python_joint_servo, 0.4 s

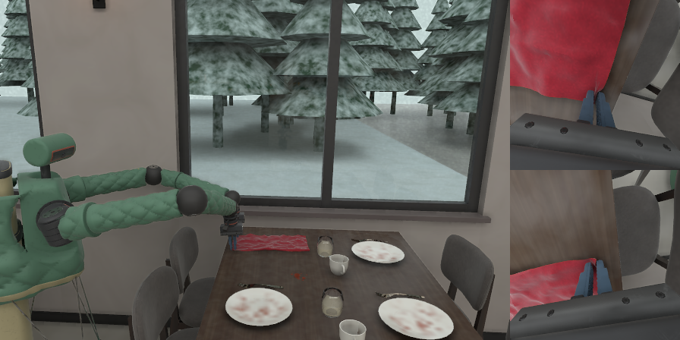R joints 110 39 -124 95 99 -68 -6, 848 -241 13, 7 -5 -100, -84 54 -9, 9. L joints 94 10 -102 67 95 -75 -66, 937 -107 13, 8 -5 -100, -84 54 -10, 7. Torso joints 476. Camera -31 -1874 843, 51 83 -23, 85 -52 1
right.servo_j([1.918, 0.679, -2.162, 1.666, 1.719, -1.179, -0.101])
right.gripper.move(0.009)
left.servo_j([1.641, 0.170, -1.788, 1.178, 1.667, -1.314, -1.147])
left.gripper.move(0.007)
torso.move(0.476)

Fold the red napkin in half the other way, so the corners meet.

right.servo_j([1.922, 0.679, -2.173, 1.675, 1.672, -1.162, -0.076])
left.servo_j([1.637, 0.180, -1.785, 1.196, 1.642, -1.272, -1.135])
left.gripper.move(0.002)
